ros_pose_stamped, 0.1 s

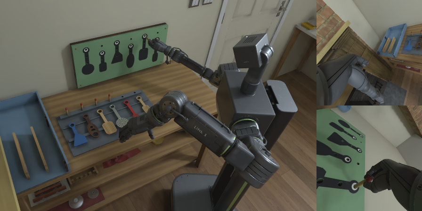R 455 -662 305, 56 -83 2, 75 51 42, 3, tips 13 31 104, 20 49 106, 5 46 105, -9 36 47, -18 35 43. L 505 290 547, 0 0 -100, -100 0 0, 81, tips 13 10 103, 18 -89 104, 3 -90 105, -11 -90 102, -24 -88 86. Base. Camera 511 854 1276, -7 -70 -71, -99 0 10
right_pose: {position: {x: 0.4555, y: -0.6624, z: 0.3049}, orientation: {x: 0.456, y: 0.533, z: -0.191, w: 0.686}}
right_gripper: {position: 0.0034}
right_thumb: {thumb_x: 0.0126, thumb_y: 0.0315, thumb_z: 0.1040}
right_index: {index_x: 0.0197, index_y: 0.0488, index_z: 0.1057}
right_middle: {middle_x: 0.0053, middle_y: 0.0462, middle_z: 0.1050}
right_ring: {ring_x: -0.0087, ring_y: 0.0356, ring_z: 0.0473}
right_little: {little_x: -0.0181, little_y: 0.0346, little_z: 0.0431}
left_pose: {position: {x: 0.5052, y: 0.2903, z: 0.5468}, orientation: {x: 0.708, y: -0.706, z: 0.000, w: 0.001}}
left_gripper: {position: 0.0806}
left_thumb: {thumb_x: 0.0126, thumb_y: 0.0103, thumb_z: 0.1033}
left_index: {index_x: 0.0177, index_y: -0.0890, index_z: 0.1043}
left_middle: {middle_x: 0.0034, middle_y: -0.0895, middle_z: 0.1053}
left_ring: {ring_x: -0.0105, ring_y: -0.0901, ring_z: 0.1021}
left_little: {little_x: -0.0237, little_y: -0.0879, little_z: 0.0857}
base: {forward: 0.0000, left: 0.0000, turn_left: 0.000}

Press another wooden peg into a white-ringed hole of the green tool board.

right_pose: {position: {x: 0.4550, y: -0.6617, z: 0.3032}, orientation: {x: 0.429, y: 0.513, z: -0.195, w: 0.718}}
right_gripper: {position: 0.0000}
right_thumb: {thumb_x: 0.0139, thumb_y: 0.0419, thumb_z: 0.1004}
right_index: {index_x: 0.0178, index_y: 0.0394, index_z: 0.1023}
right_middle: {middle_x: 0.0053, middle_y: 0.0446, middle_z: 0.1043}
right_ring: {ring_x: -0.0088, ring_y: 0.0358, ring_z: 0.0471}
right_little: {little_x: -0.0178, little_y: 0.0346, little_z: 0.0430}
left_pose: {position: {x: 0.5054, y: 0.2902, z: 0.5467}, orientation: {x: 0.708, y: -0.706, z: 0.000, w: 0.001}}
base: {forward: 0.0001, left: -0.0002, turn_left: 0.000}
